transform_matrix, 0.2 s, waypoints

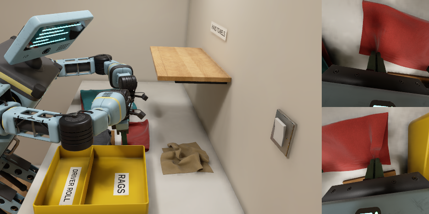R 525 -118 18, 11 1 -99, 1 -100 -1, 2. L 534 67 15, 0 1 -100, 0 -100 -1, 2. Base. Camera 533 -1202 661, 12 91 -40, 99 -10 5
right matrix: 0.994 0.005 0.106 0.525 0.004 -1.000 0.009 -0.118 0.106 -0.008 -0.994 0.018; gripper: 0.002
left matrix: 1.000 -0.002 -0.003 0.534 -0.002 -1.000 0.006 0.067 -0.003 -0.006 -1.000 0.015; gripper: 0.002
base: 0.000 0.000 0.000

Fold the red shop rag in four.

right matrix: 0.995 0.005 0.100 0.524 0.004 -1.000 0.010 -0.120 0.100 -0.010 -0.995 0.016; gripper: 0.017
left matrix: 1.000 -0.002 -0.007 0.534 -0.002 -1.000 0.012 0.070 -0.007 -0.012 -1.000 0.014; gripper: 0.017
